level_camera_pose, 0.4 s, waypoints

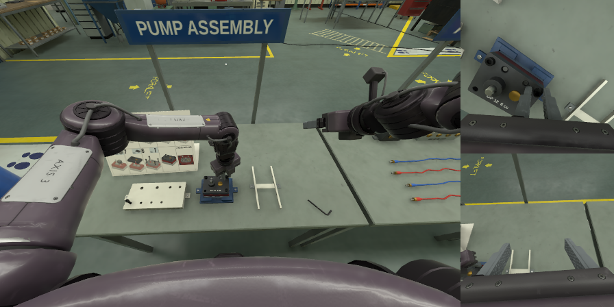R 279 308 357, -8 71 70, 99 0 12, 92. L -19 590 342, 0 100 0, 84 0 54, 18. Base. Camera 675, 0 78 62, 100 0 0
R570577339492571570599500512092 L495648336500600500584500554018 B500500500

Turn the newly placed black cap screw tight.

L495648336500600500511500599019 B499500500
